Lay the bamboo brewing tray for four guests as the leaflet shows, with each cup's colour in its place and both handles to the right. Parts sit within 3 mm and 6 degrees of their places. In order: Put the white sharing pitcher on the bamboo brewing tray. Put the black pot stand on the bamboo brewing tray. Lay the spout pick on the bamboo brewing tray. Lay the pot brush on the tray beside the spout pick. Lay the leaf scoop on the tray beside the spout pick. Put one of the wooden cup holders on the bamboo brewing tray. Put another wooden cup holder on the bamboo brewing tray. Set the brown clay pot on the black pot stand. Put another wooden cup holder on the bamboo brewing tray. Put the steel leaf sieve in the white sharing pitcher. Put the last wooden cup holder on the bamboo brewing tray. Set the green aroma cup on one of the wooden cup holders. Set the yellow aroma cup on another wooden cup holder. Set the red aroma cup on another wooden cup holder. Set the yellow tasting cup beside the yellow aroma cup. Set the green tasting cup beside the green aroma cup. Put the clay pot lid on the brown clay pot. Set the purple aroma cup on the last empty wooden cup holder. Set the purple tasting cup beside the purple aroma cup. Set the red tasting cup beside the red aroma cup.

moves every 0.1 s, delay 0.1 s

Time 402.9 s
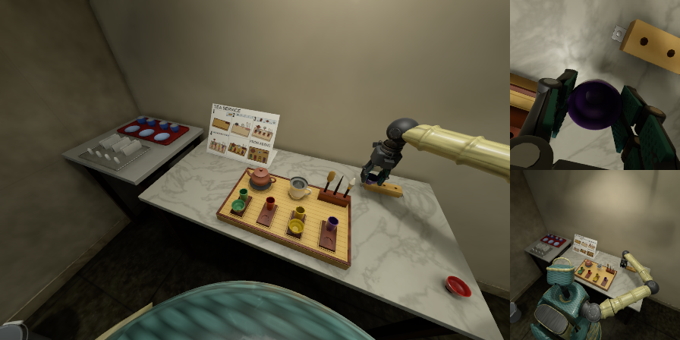C542 R627632378501600501595500470051e670558269

R480481446e514492461
R481481446498500501500e512493463
R481480446e511493462
R479480447e509495465
R475481448e507496468
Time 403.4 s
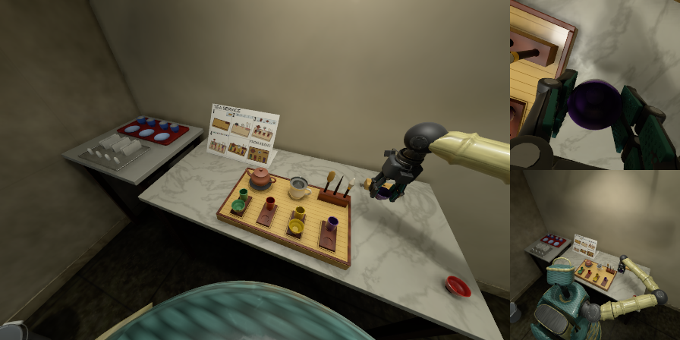C542 R617621349500600501595500470051e678554247

R470481451e505495474
R465482454e502493482
R458484462e499490495
R451488470e495487510
R445492481e491484526
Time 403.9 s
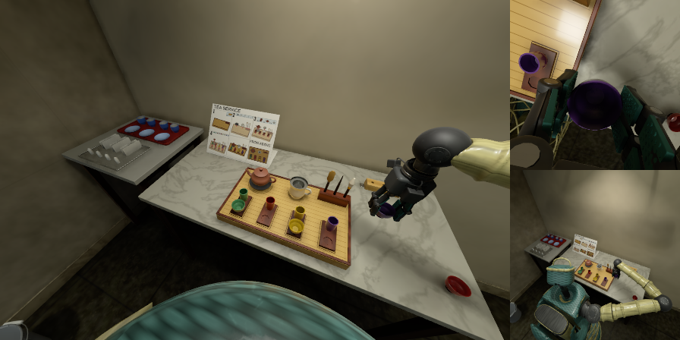C542 R598611325500600501595500470051e680551235

R442500490e487485539
R446516496e485493546
R453532498e486501545
R467544499e490511537
R479550499e494520528
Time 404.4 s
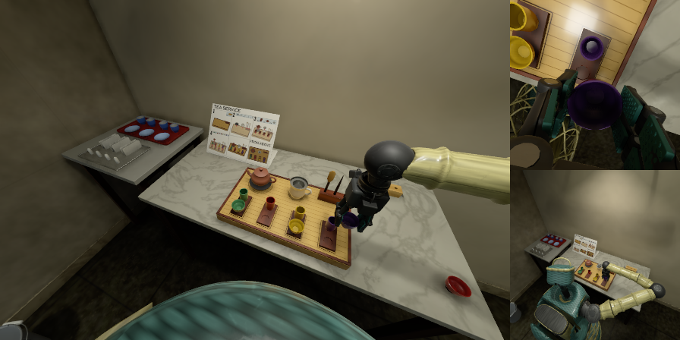C542 R571619320501600499595499470051e673545255

R488546499e496521520
R494538500e499520513
R497528500
R498518499
R499508499
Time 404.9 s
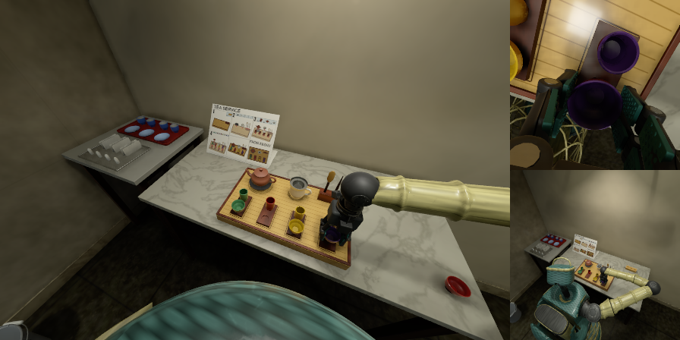C542 R566640320500600499595500470051e671555266

R499502500
R500500500
hold
hold
hold
R500504500
